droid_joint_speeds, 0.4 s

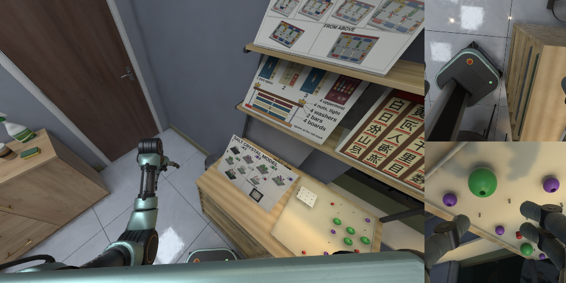R joints -59 42 94 -10 -42 33, 65 -571 863, 10 -49 -87, 98 19 0, 48, tips 0 -33 146, 12 32 147, -12 32 147. L joints 13 -5 100 -5 -113 136, 474 213 1046, 0 0 -100, 73 -68 0, 126, tips 0 75 145, 12 -74 147, -12 -74 147. Torso joints 940. Base. Camera 129 -5 1699, 66 -3 -75, -4 -100 0

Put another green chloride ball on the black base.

[0.08, -0.14, -0.19, -0.10, 0.12, -0.03, 0.62, 0.000, 0.000, 0.000, 0.000, 0.000, 0.000, 0.000, 0.000, 0.000, 0.00, 0.00, 0.00, 0.00, 0.00, 0.00, 0.00, 0.000, 0.000, 0.000, 0.000, 0.000, 0.000, 0.000, 0.000, 0.000, 0.000, 0.000, 0.000, 0.000]
